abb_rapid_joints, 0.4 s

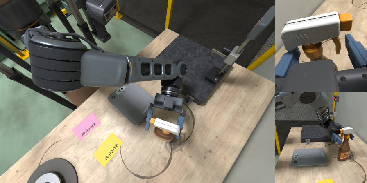R joints 7 115 -129 97 -112 112 -39, 911 62 158, 46 -85 -25, -88 -47 1, 94. Torso joints 290. Camera 923 -12 614, -36 25 -90, 72 68 -10
MoveAbsJ [7.0,115.4,-128.7,96.6,-112.5,111.7,-38.7], vmax, fine, tool0;
g_MoveTo 94.0;
Set_torso [290.1];

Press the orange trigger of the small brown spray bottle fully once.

MoveAbsJ [7.3,115.5,-128.7,96.8,-112.6,111.4,-38.8], vmax, fine, tool0;
